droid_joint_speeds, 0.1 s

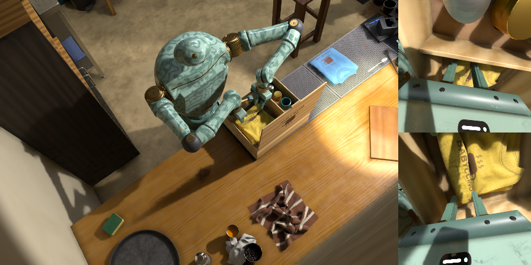R joints 105 7 -91 115 -126 101 -13, 372 57 82, 7 11 -99, 100 0 7, 34. L joints 125 62 -114 142 -111 77 145, 373 188 80, 7 -22 -97, 100 -1 8, 34. Torso joints 219. Base. Camera 1056 -427 1650, -43 15 -89, 59 79 -15

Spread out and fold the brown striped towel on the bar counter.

[0.07, -0.03, 0.23, -0.04, 0.00, 0.28, -0.14, 0.69, 0.21, 0.01, 0.12, -0.04, 0.24, 0.15, -0.13, 0.69, -0.039, 0.000, 0.000, 0.00]
